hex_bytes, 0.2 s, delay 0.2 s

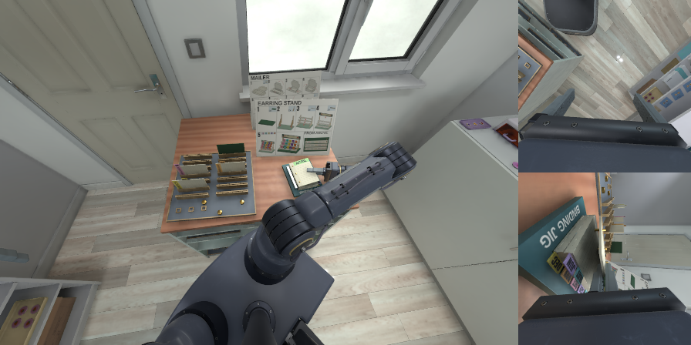R 243 689 476, -97 17 20, -18 -98 -4, 3. L -608 454 18, 0 100 0, -69 0 -72, 110. Base. Head -46 56. Camera 756, 0 83 56, 100 0 0

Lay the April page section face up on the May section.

7FD7FD8018298027F2FFF800800800800800800000800800800800800
